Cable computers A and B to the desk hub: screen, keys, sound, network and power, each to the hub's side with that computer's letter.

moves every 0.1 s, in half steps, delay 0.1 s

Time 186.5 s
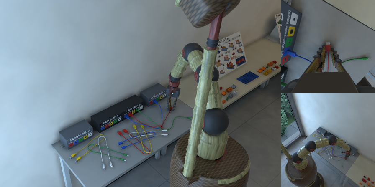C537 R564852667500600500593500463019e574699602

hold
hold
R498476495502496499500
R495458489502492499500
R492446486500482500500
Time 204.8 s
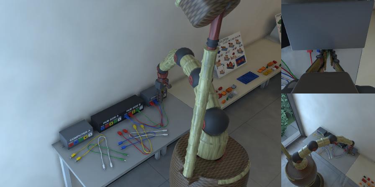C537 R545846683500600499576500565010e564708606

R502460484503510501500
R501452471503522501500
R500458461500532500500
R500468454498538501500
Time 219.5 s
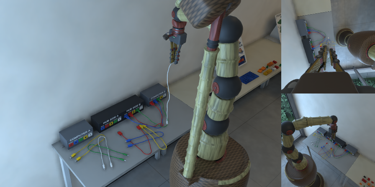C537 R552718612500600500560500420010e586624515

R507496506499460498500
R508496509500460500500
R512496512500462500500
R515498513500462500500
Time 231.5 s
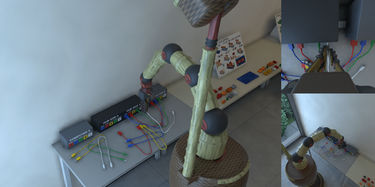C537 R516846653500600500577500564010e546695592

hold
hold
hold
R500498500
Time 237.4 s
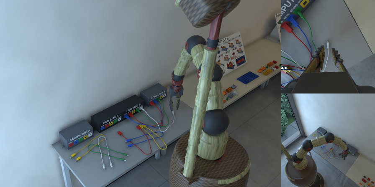C537 R567841655500600500600500508027e576685595

R499530498500496500500
R498544496500496500500
R499544498
R499534498
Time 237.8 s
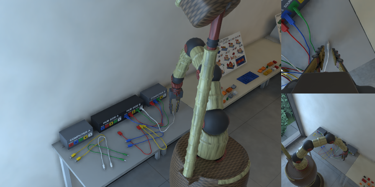C537 R567848655500600499600500510026e575689597

R501524497
R499510498
hold
R499496498
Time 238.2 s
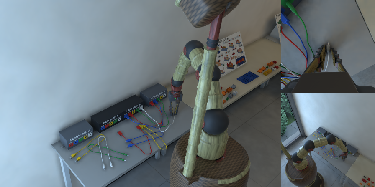C537 R567853655500600499600500510022e575694599

R499496498501500502484
hold
hold
hold
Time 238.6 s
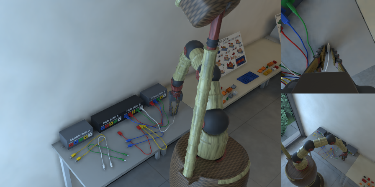C537 R567853655499600500600501510022e575694599

hold
hold
hold
hold
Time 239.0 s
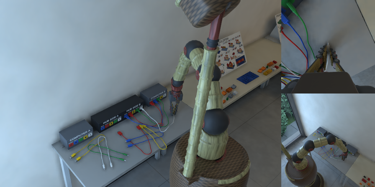C537 R567853655499600500600501510010e575694599

hold
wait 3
R502476495500498500500
R505456496500494500500
R512436508502484499500
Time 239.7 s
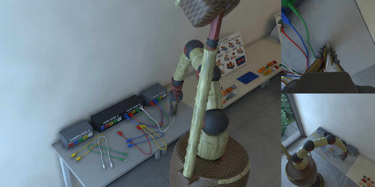C537 R567850655499600500599501511010e575693599

R518438521499474498500
R511450545499468498500
R499470564499464498500
R485490576500464500500
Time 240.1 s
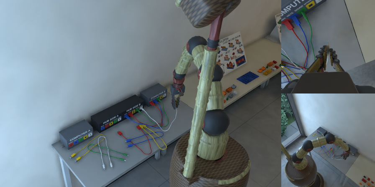C537 R569840661500600500596500528010e578686597

R478496584500464500500
R474500586502464499500
R474500586502464499500
R476508576503470501500
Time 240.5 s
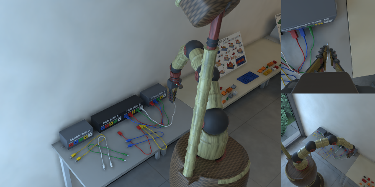C537 R565840678500600499586500552010e576695603

R478516564503476501500
R483524545503484501500
R487524525
R493514510
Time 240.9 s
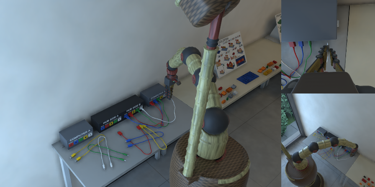C537 R561844691500600499577501564010e574708608

hold
hold
hold
hold
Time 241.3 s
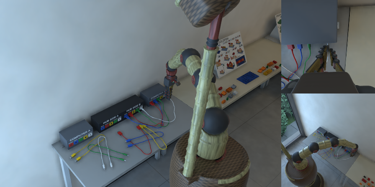C537 R561846691500600500577500564010e573711609

R496496502
R495496502
R492496506
R488496507
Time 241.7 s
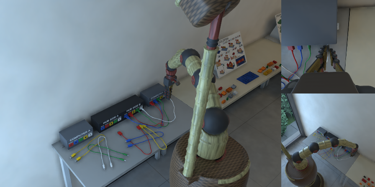C537 R560846692500600500577501564010e573712609

R486494513502498499500
R487494515
R482492519
R479490522
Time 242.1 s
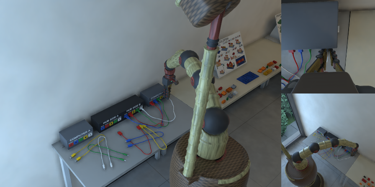C537 R558846694500600499576500565010e572715610

R482490519
R486490517
R492492508
R498494501
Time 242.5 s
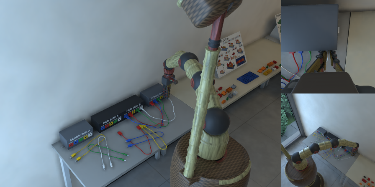C537 R558846695501600498576500565010e571718610

R501494497
R502494495
hold
R500494496501500502500
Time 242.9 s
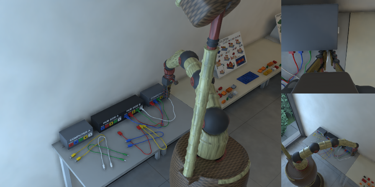C537 R558846695501600500576500565010e571715610

hold
hold
R500494496500500500510
R500492496500500500507
hold
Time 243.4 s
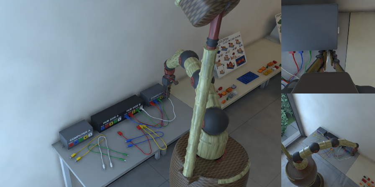C537 R558846695500600500576500565010e572715610

hold
R502494495
hold
R500496496
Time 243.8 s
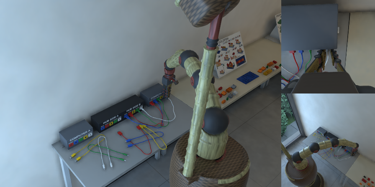C537 R558846695500600500576500565017e572714610

R497478493
R491458484
R478446459
R465450430500502500510
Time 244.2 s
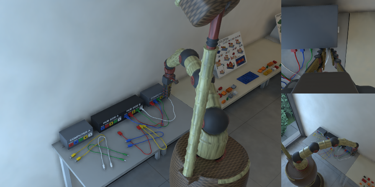C537 R557843694500600500576500565017e572711609

R454466409
R448482401
R448496396
R449498398498502501500
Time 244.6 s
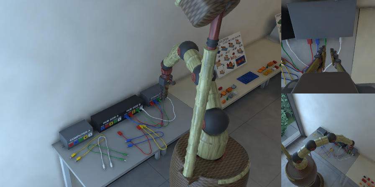C537 R549836678500600500577500564017e567695601

R448498396
R448496396
R448496396
R448496396500502500500
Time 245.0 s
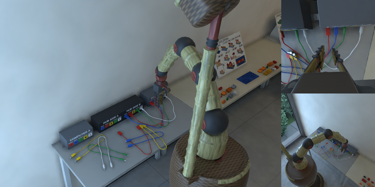C537 R539836658500600500578500563027e560685593

R448498396
R450498395498502501500
R451498397
R450500400
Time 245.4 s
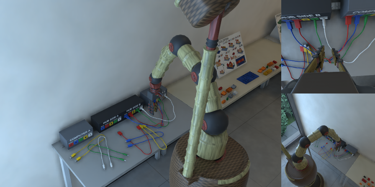C537 R529836637500600501578499562027e553678583

R453508403498502501500
R457516412
R466520428
R475520448
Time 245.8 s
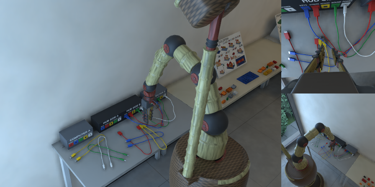C537 R519838618501600501579499561027e545675575

R488512473
hold
R504496498
hold
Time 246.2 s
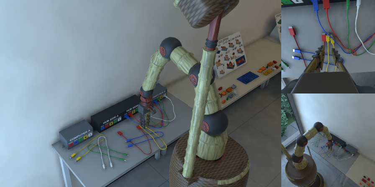C537 R515841611501600500579499561027e541677573

hold
hold
hold
R503498501
R504498500
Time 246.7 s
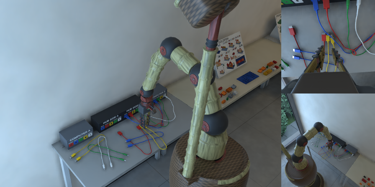C537 R515841611500600500579500561027e541677573

R504498500
hold
hold
R504508498500504500486
R504518500500508500500
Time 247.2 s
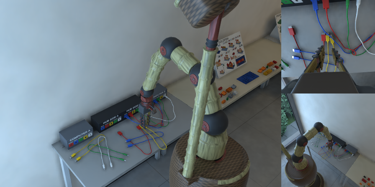C537 R516841611500600500579500561027e541677573

R506520499500508500500
R503514501501506502500
R502522499
R504536498
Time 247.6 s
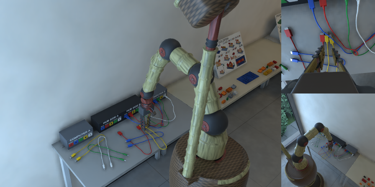C537 R516845611500600500582500557026e541680575

R504540498
R502532499
R502516499
hold
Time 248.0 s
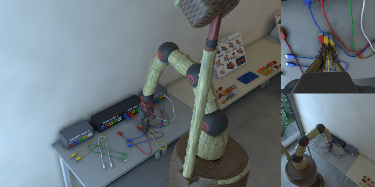C537 R516853611500600500582500557013e539686577

hold
R504502498500500500494
R504502498500500500494
R504502498500500500494
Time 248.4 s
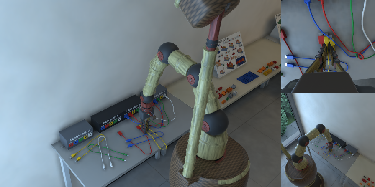C537 R516853611500600500582500557013e539686577

hold
hold
R504500498502500499494
hold
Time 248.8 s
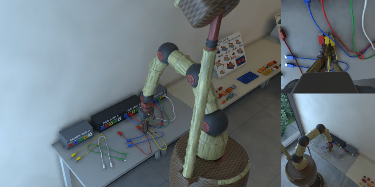C537 R516853611500600499582500557004e539686578

hold
hold
hold
hold
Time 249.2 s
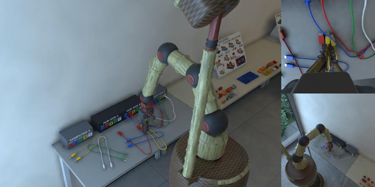C537 R516853611500600500582500557002e539686577

hold
R502480499
R498460496
R480444489
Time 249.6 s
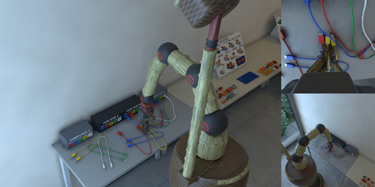C537 R516852611501600500582500557002e539686577

R461448480
R438468473
R427494469498500501500
R433522472
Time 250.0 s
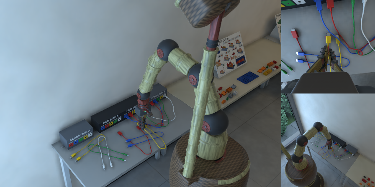C537 R509843608501600501582499557002e536679571

R449538479
R472542486
R486534493501500502510
R498518495
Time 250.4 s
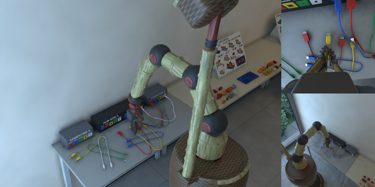C537 R498849603501600500582499557002e528686569

hold
hold
hold
hold
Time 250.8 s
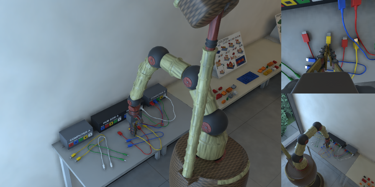C537 R497853602501600500582499557006e527688570

R501494502
R501476502
R498456505501502502540
R491440519501504502540
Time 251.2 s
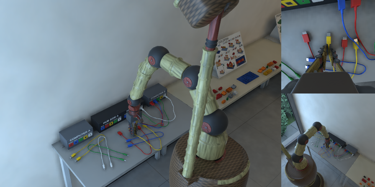C537 R497852603501600500582500557012e527687569

R480440535500508500540
R474458544500508500539
R473480543500508500500
R485496526
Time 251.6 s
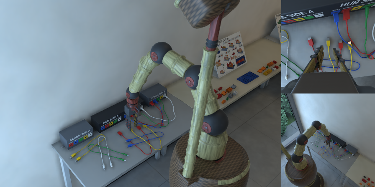C537 R493841609500600501585500553040e529681569

R494496511
hold
hold
Re489506514
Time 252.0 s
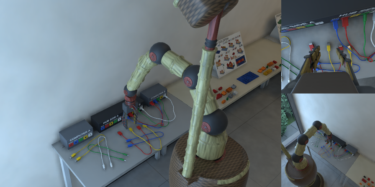C537 R490841612500600500586500552062e529682570

hold
hold
R511500491500496500500
R521500482500492500464
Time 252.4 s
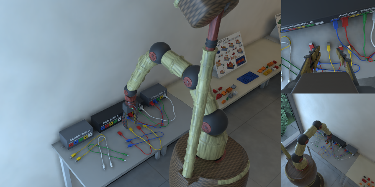C537 R490841612500600500586500552062e528682570

R520500485
hold
hold
hold
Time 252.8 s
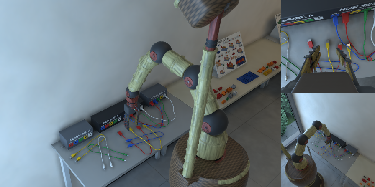C537 R493842610500600500584500555061e529681570

R502496499
hold
hold
hold
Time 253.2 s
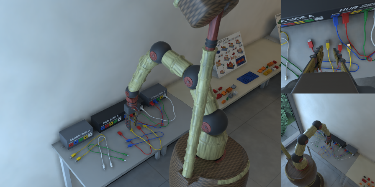C537 R493842610500600500584500555033e529681570

hold
R502500499
R502512499
R502526499
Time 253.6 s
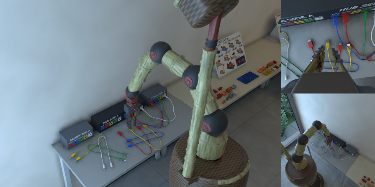C537 R493842610500600500584500555026e529681570

R502536499
R502538499
R504532498
R504522498
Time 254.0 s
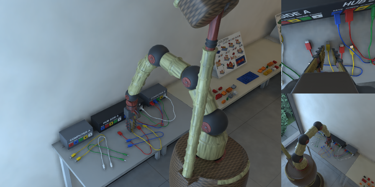C537 R493849610500600500584500555026e527687572

hold
R502500499
hold
R504498498498500501483
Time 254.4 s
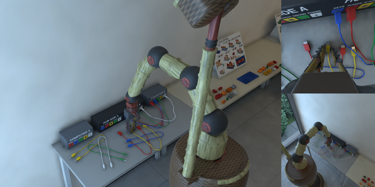C537 R493852610500600500584500555026e526689572

hold
hold
hold
hold
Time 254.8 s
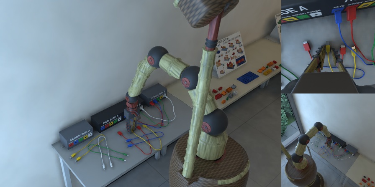C537 R493852610500600500584500555025e527689573

hold
hold
hold
hold
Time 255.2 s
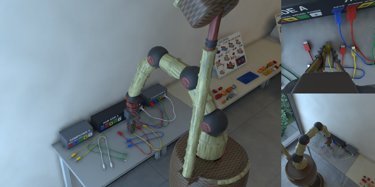C537 R493852610500600500584500555014e527689573

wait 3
R505474498
R512450493
R526422484
R542412475500498500500
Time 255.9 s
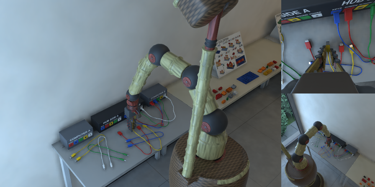C537 R494846609500600500584500555014e528685571

R545400474500492500500
R543394474499484498500
R535392480499472498500
R530392483499464498500
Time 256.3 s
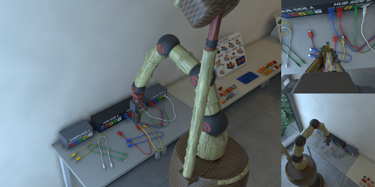C537 R503827604499600501579500561014e537668564

R524392485499460498500
R524392485498460496500
R527392486498460496500
R527392486499460498500
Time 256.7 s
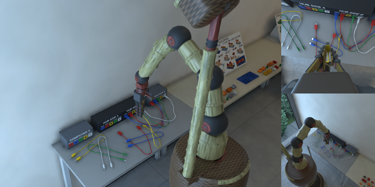C537 R507806601500600501560500580014e547653554

R527392486499460498500
R527392486499460498500
R526392484497460499500
R524392485497460499500
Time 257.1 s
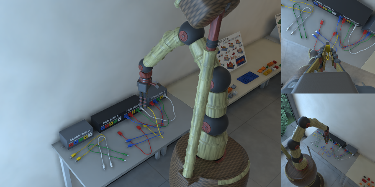C537 R512785598500600501536499593014e558641542

R526392484499460498500
R525390487499460498500
R527390486499460498500
R527390486499460498500
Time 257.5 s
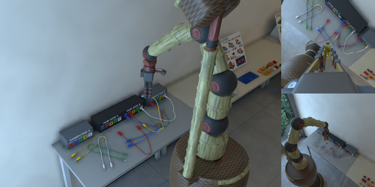C537 R517764595500600500510500600014e568632530

R527392486499460498500
R527392486499460498500
R525392487499460498500
R524392485499460498500
